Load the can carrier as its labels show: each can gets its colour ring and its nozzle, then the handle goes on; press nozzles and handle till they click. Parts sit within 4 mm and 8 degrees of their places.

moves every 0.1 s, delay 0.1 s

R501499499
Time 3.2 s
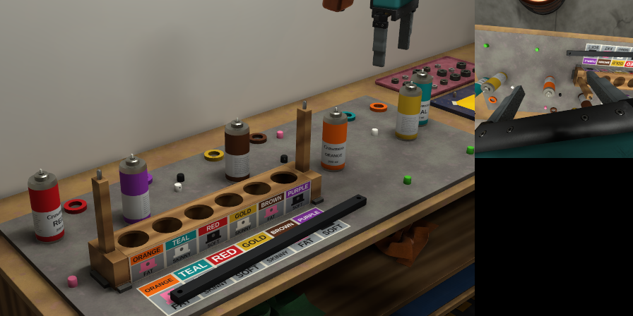C526 R572608571500600500445500416110

B501503500
B503510500
B507521500
B510532500
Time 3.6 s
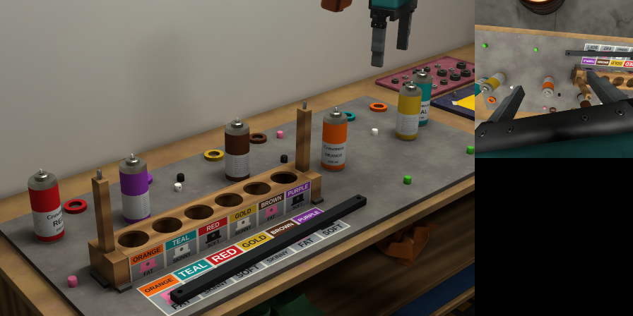C526 R569608569500600500445500416110

B513542500
B515550500
B518556500
B519561500
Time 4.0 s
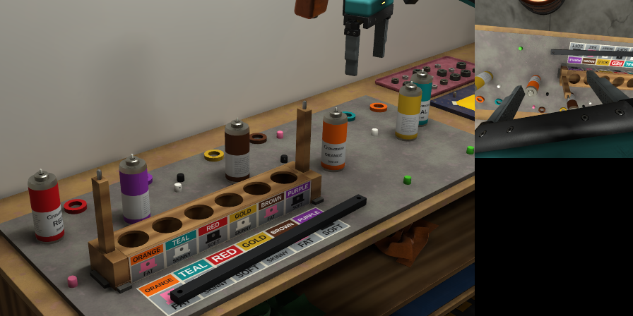C526 R550608554500600500445500416110

B520565500
B521567500
B521567501
B520565501
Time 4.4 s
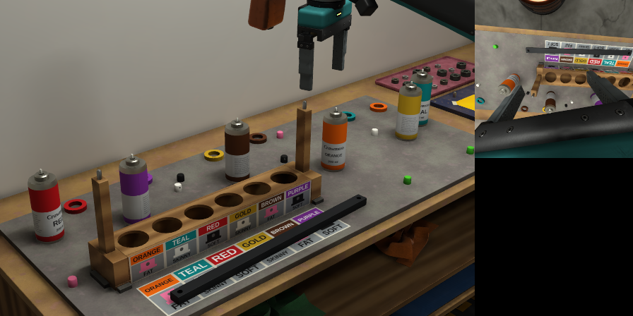C526 R530609537500600500445500416110

B519561500
B518556500
B515549500
B512540500
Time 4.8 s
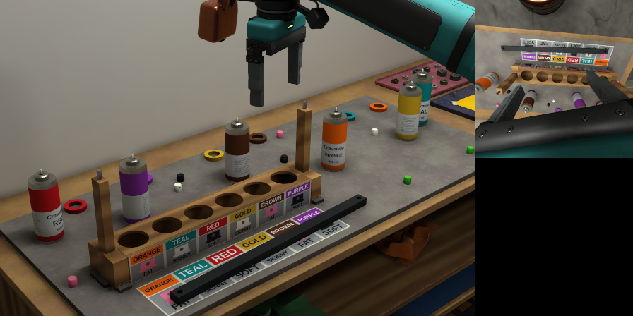C526 R511609521500600500445500416110

B510530500
B507520500
B503510500
hold
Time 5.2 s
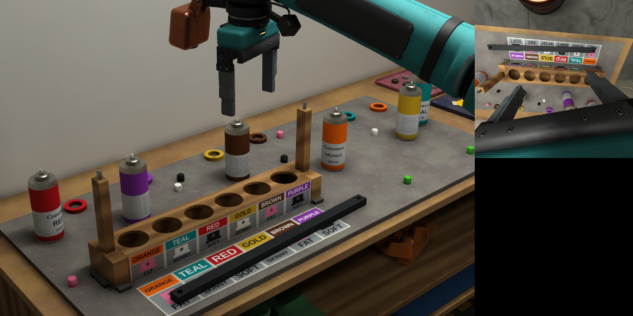C526 R503609515500600500445500416110

hold
hold
hold
hold
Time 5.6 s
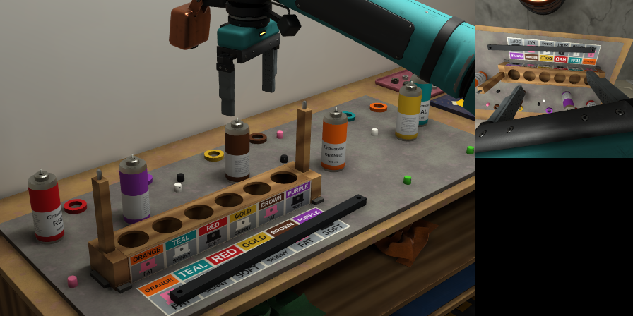C526 R504609515500600500445500416110

hold
R492502501501500501500
R481506503501500502500
R464512505502499503500
R451516507502499504495
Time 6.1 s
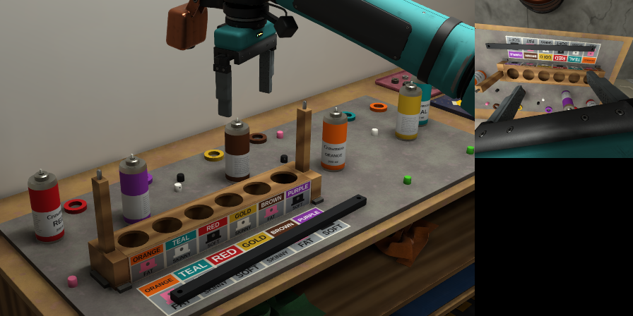C526 R500610516499600501445500416110

R443519508503499505500
R439520510503499505490
R439521510504499505500
R438521510504500506490
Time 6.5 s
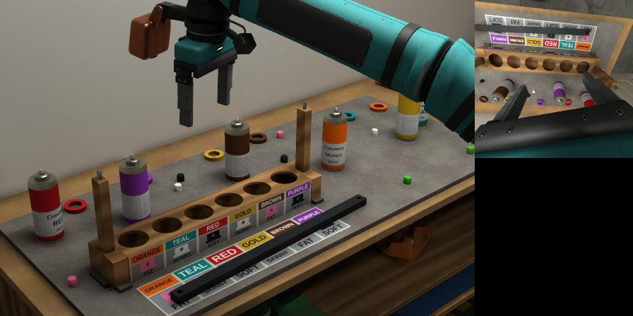C526 R481616519494600504446500416095

R438522509503500506500
R438521509503499506493
R439521510503499506500
R439521510503499506500
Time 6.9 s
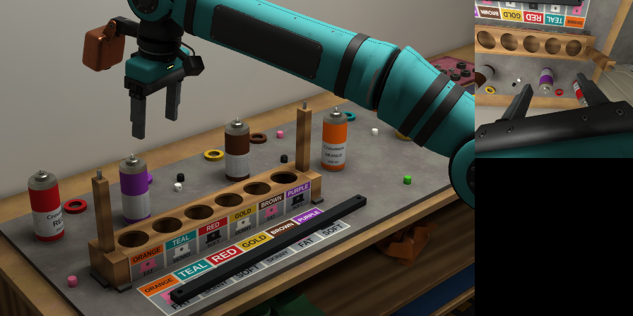C526 R459624523488599508447500415078

R439521510503499506500
R438521510504499506500
R438522510504499506500
R438521510503499506500
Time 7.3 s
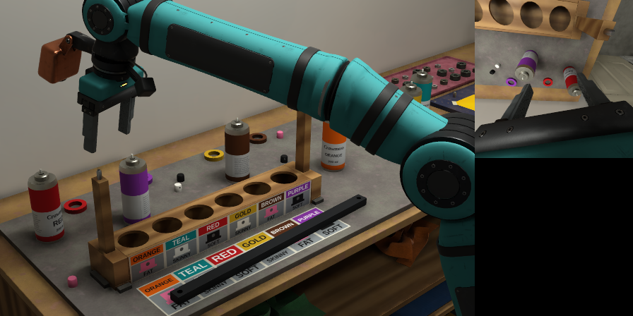C526 R438632526482598511448500415078

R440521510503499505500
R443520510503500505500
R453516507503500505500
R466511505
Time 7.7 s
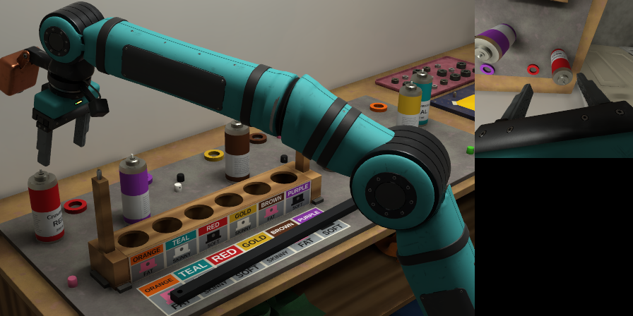C526 R417639530476596515448500414078

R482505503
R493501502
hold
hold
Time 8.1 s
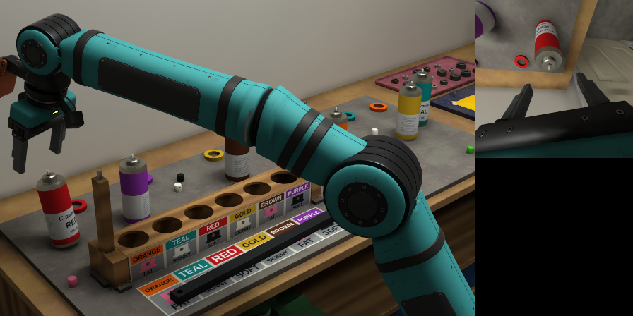C526 R410642531474595516449500414078

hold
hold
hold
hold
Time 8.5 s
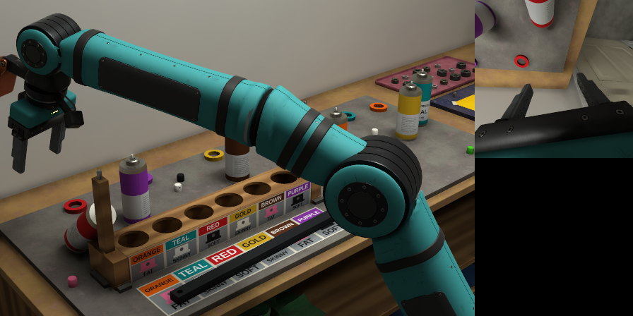C526 R410642531474595516449500414078

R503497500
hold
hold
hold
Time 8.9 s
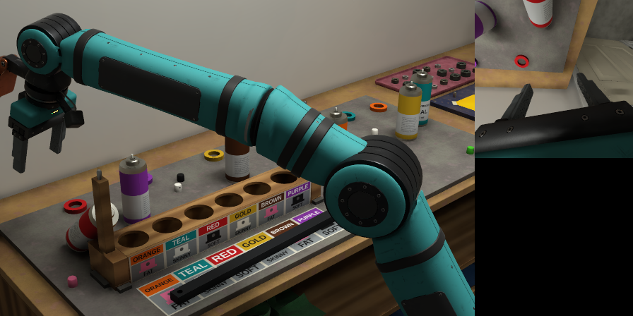C526 R410641531474595516449500414078

hold
R509499496499502498500
R518499491497504495495
R532499483494508491500
R542499477491511487500
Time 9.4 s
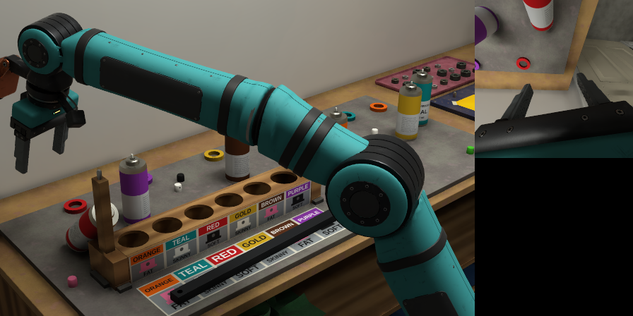C526 R414642529477596515446500416073

R548500473489514485500
R548501472488514485500
R541500477489512488500
R531500482492508491500
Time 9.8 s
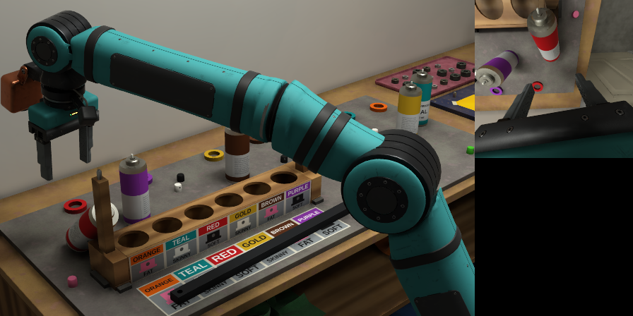C526 R429642520495600505434500425073

R519500490495505494500
R509499495
hold
hold
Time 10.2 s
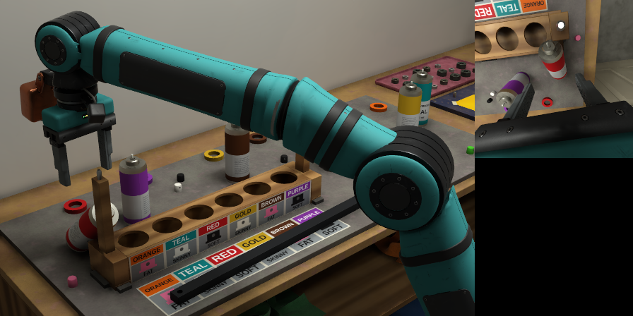C526 R435642517501600499429500429073

R505508495500498500500
R510517490499497500500
R514526484499496500500
R516529482499495499500
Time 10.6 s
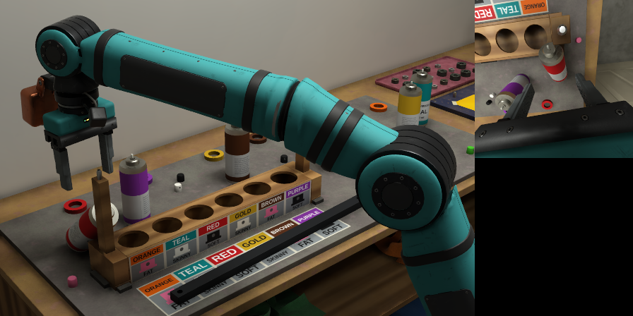C526 R436646515502600498431500428073

R512532486
R507533492
R503529498
R501521500
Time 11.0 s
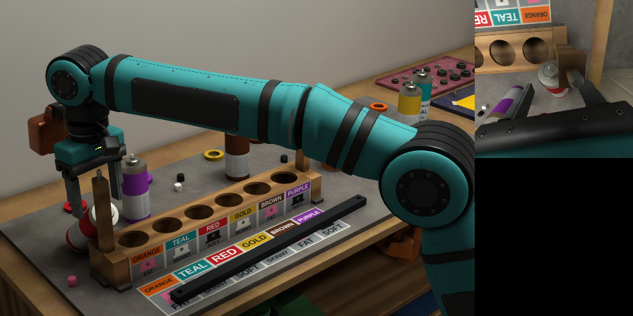C526 R440657511503600498434500425073

R501514500
R501510500
R501506500
hold
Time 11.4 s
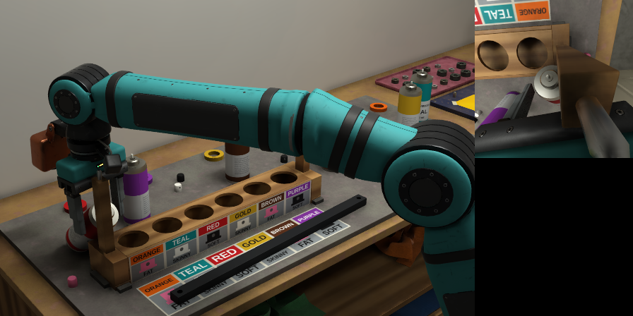C526 R440663511503600498434500425073

hold
R502499500500500500460
R502499500500500500460
R501499500500500500460
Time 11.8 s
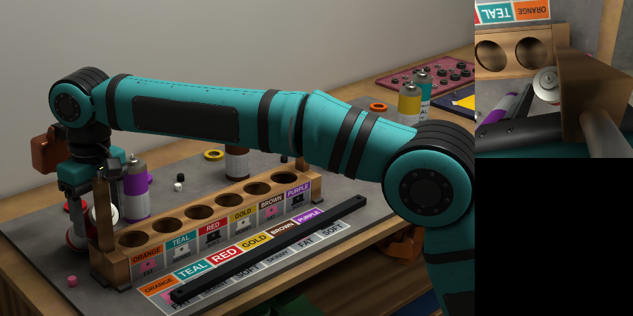C526 R440663511503600498434500425052

R501498500500500500490
R501498500500500500490
R501498500500500500490
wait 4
R499490503
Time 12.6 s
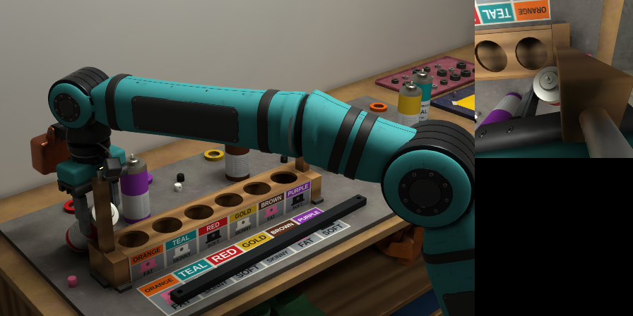C526 R440663511503600498434500425051

R496479507
R495464509
R498453509499502499500
R506446508497507498500
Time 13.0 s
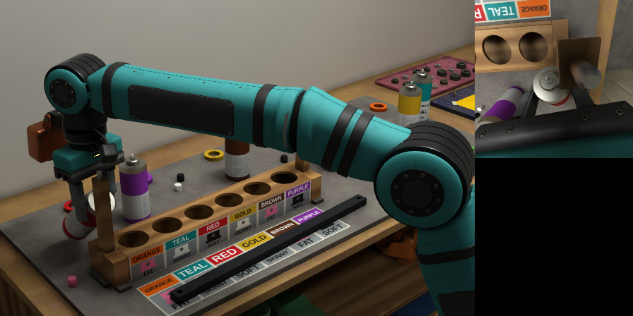C526 R438652513504600497433500426051

R516446508495512496500
R524453509495517495500
R530461509495520496500
R533470509495522496500
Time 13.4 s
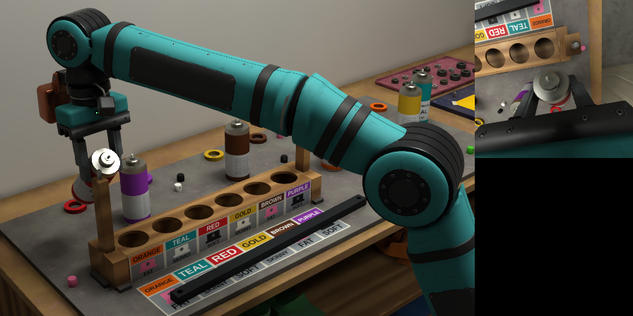C526 R444638516507599491422500438051

R534477509495523497500
R533483510494523497500
R532488510494522497500
R532490510493522497500
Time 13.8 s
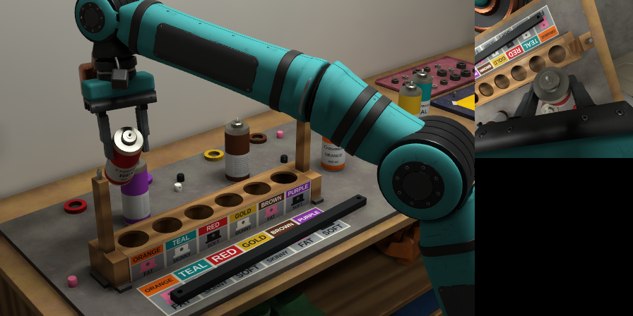C526 R457632520507598481407500464051

R533492509493522497500
R532495509491521498500
R531496509490521498500
R529497508488520499500
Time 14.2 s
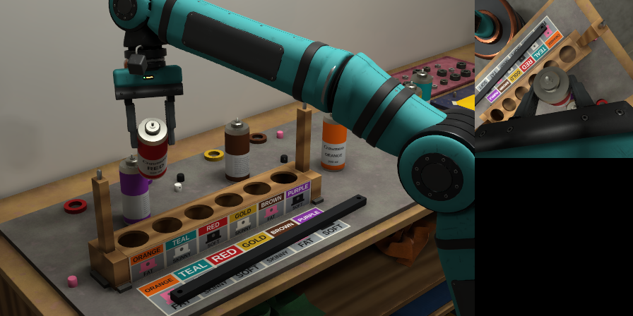C526 R466630522504596471401500486051

R528499508487519499500
R526502507486518500500
R525504506484517500500
R522508506483515501500
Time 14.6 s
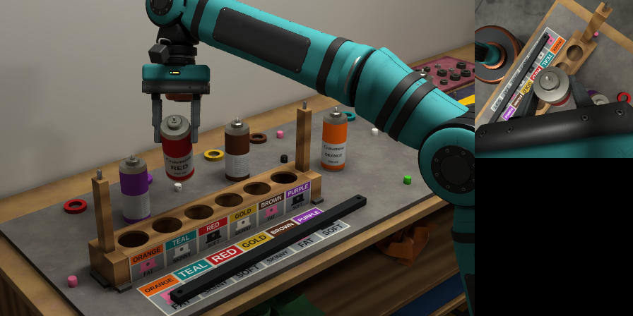C526 R475631525496589455400500509051

R519512505481512502500
R515517504480509504500
R511521503480507504500
R507520502483504504500
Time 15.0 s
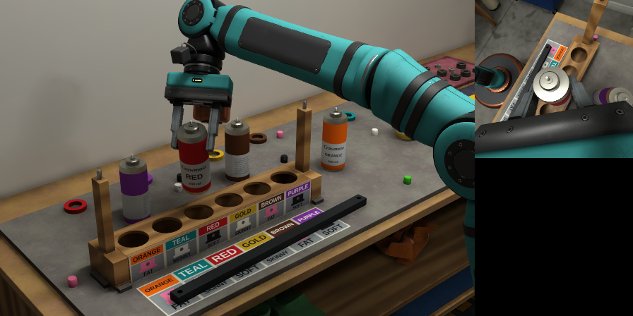C526 R481638527485574435402500522051

R503517500487502503500
hold
hold
R501499499
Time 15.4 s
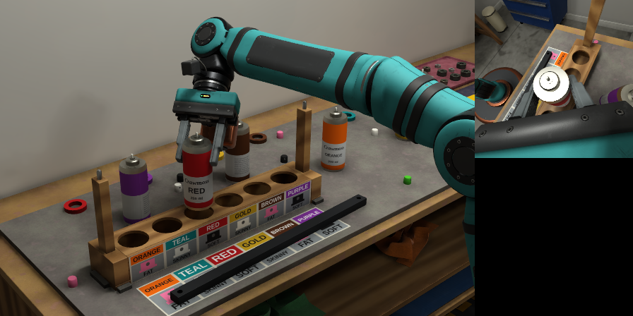C526 R481642527483568429403500523051

R501499499500500500500
hold
hold
hold
hold
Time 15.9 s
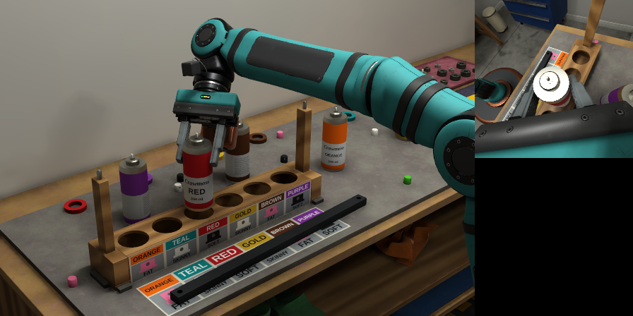C526 R481642527483568429403500523051

R499498497
hold
hold
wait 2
R501503499
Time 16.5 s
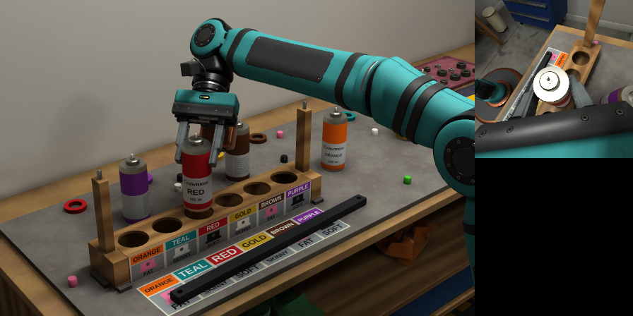C526 R481642527483568429403500523051

R501508499
R501515499
R501520499
R501527499
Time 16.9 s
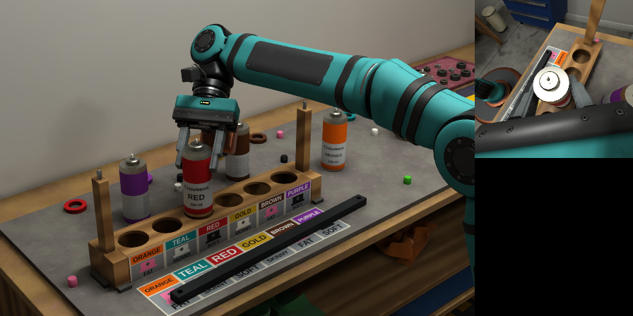C526 R481646527483568429403500523051

R500531499
R500528499
R500521499
R501511499
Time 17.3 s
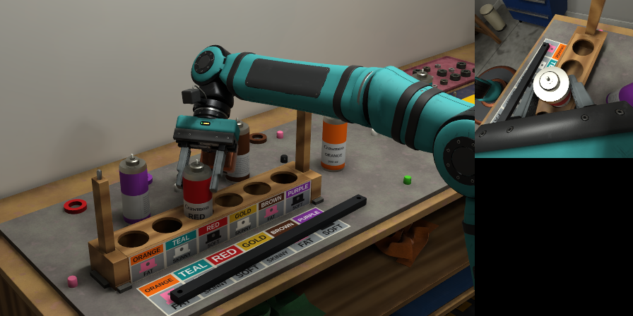C526 R480656527483568428403500523051

hold
hold
hold
R501500499500500500510
hold
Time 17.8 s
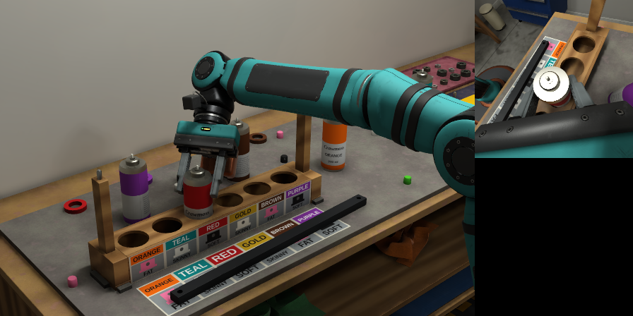C526 R481657526483568428403500523052

hold
hold
R500493499
R500483499
